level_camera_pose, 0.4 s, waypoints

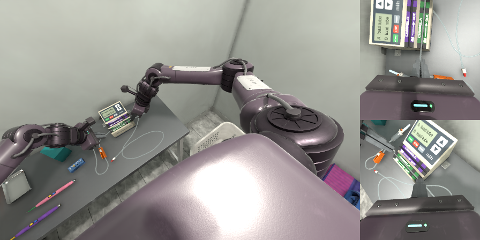R -241 579 392, -54 83 -13, 1 16 99, 0. L -376 599 293, 17 88 44, 60 26 -76, 2. Base. Camera 647, 0 84 54, 100 0 0
R440645348446583487501516599000 L406650323517588544560526424002 B500500500

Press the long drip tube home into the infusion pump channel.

R439645348446583487501516599000 L405650323518588544559526424000
